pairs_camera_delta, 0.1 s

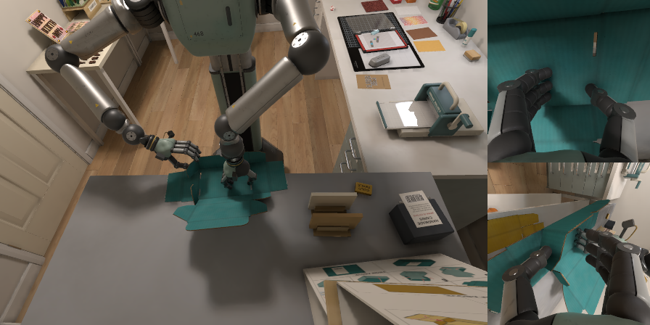R -203 -6 971, 86 41 30, 50 -61 -62, 54, tips 0 -37 145, 23 35 146, 0 35 146, -23 36 146. L -14 75 957, 10 55 83, 99 2 -14, 52, tips 0 36 144, 23 -34 146, 0 -34 146, -23 -36 146. Base. Camera 1666, -11 -56 -82

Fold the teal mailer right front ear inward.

R: position x=+29 y=+4 z=-12 rotation rx=+0.0 ry=+0.0 rz=+0.1 grip=-1 thumb thumb_x=+0 thumb_y=+0 thumb_z=+0 index index_x=+0 index_y=+1 index_z=+1 middle middle_x=+0 middle_y=+0 middle_z=+0 ring ring_x=+0 ring_y=-1 ring_z=+1 | L: position x=+4 y=+7 z=+10 rotation rx=+0.1 ry=+0.1 rz=-0.3 grip=+1 thumb thumb_x=+0 thumb_y=+1 thumb_z=+1 index index_x=+0 index_y=+0 index_z=+0 middle middle_x=+0 middle_y=+0 middle_z=+0 ring ring_x=+0 ring_y=+1 ring_z=+1 | base forward=+0 left=+0 turn_left=+0.0
